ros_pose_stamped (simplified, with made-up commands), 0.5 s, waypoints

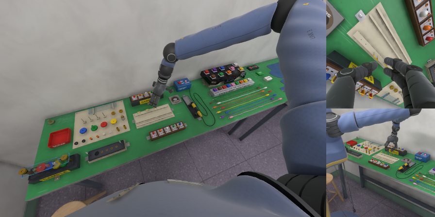R 679 2 89, -10 30 -95, -89 40 22, 15, tips 0 -20 176, 15 18 178, -15 18 178. Base. Head -5 52. Camera 133 -10 729, 61 -5 -79, -8 -100 0
pose: {position: {x: 0.6794, y: 0.0024, z: 0.0893}, orientation: {x: -0.526, y: 0.836, z: 0.154, w: 0.036}}
gripper: {position: 0.0153}
thumb: {thumb_x: 0.0000, thumb_y: -0.0195, thumb_z: 0.1763}
index: {index_x: 0.0152, index_y: 0.0181, index_z: 0.1778}
middle: {middle_x: -0.0152, middle_y: 0.0184, middle_z: 0.1781}
base: {forward: 0.0000, left: 0.0000, turn_left: 0.000}
head: {pan: -0.083, tilt: 0.910}

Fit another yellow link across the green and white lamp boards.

pose: {position: {x: 0.6912, y: 0.0086, z: 0.0530}, orientation: {x: -0.530, y: 0.833, z: 0.153, w: 0.045}}
gripper: {position: 0.0150}
thumb: {thumb_x: 0.0000, thumb_y: -0.0196, thumb_z: 0.1762}
index: {index_x: 0.0152, index_y: 0.0183, index_z: 0.1777}
middle: {middle_x: -0.0152, middle_y: 0.0180, middle_z: 0.1780}
base: {forward: 0.0001, left: 0.0000, turn_left: 0.000}
